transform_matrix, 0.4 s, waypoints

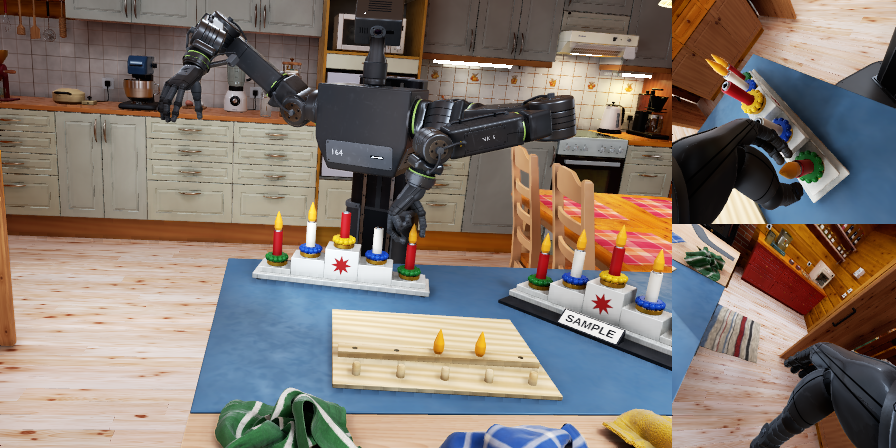R 493 -282 336, 0 0 -100, 100 0 0, 81, tips 13 -10 103, 18 89 104, 3 90 105, -11 90 102, -24 88 86. L 394 251 126, -11 37 -92, -26 89 38, 29, tips 12 -18 104, 20 -60 105, 5 -60 105, -8 -33 54, -18 -33 50. Base. Camera 1595 601 480, -88 -39 -26, -42 90 7
right matrix: 0.000 1.000 -0.002 0.493 1.000 0.000 0.000 -0.282 0.000 -0.002 -1.000 0.336; gripper: 0.081; thumb: 0.013 -0.010 0.103; index: 0.018 0.089 0.104; middle: 0.003 0.090 0.105; ring: -0.011 0.090 0.102; little: -0.024 0.088 0.086
left matrix: -0.959 -0.262 -0.106 0.394 -0.282 0.886 0.367 0.251 -0.002 0.382 -0.924 0.126; gripper: 0.029; thumb: 0.012 -0.018 0.104; index: 0.020 -0.060 0.105; middle: 0.005 -0.060 0.105; ring: -0.008 -0.033 0.054; little: -0.018 -0.033 0.050
base: 0.000 0.000 0.000

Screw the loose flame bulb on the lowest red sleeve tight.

right matrix: 0.000 1.000 -0.001 0.494 1.000 0.000 0.000 -0.283 0.000 -0.001 -1.000 0.336
left matrix: -0.177 -0.913 -0.367 0.395 -0.984 0.165 0.065 0.254 0.001 0.372 -0.928 0.127
